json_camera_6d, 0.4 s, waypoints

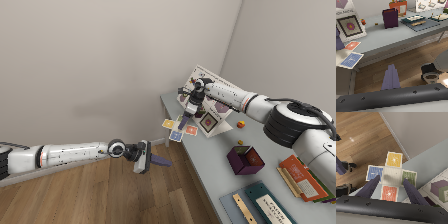R 88 59 665, -26 67 70, 35 -61 71, 85. L 4 255 550, 78 44 44, 5 66 -75, 0. Base. Camera 1313, 0 -76 -65
{"right": {"position": [0.088, 0.059, 0.665], "rotation": [-0.900, -0.429, 0.075, 0.350, -0.610, 0.711], "gripper": 0.085}, "left": {"position": [0.004, 0.255, 0.550], "rotation": [0.619, -0.612, -0.493, 0.049, 0.656, -0.753], "gripper": 0.000}, "base": [0.000, 0.000, 0.000]}

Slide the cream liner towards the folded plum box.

{"right": {"position": [0.088, 0.060, 0.673], "rotation": [-0.902, -0.426, 0.073, 0.349, -0.618, 0.704], "gripper": 0.085}, "left": {"position": [0.004, 0.256, 0.549], "rotation": [0.613, -0.621, -0.489, 0.061, 0.654, -0.754], "gripper": 0.000}, "base": [0.000, 0.000, 0.000]}
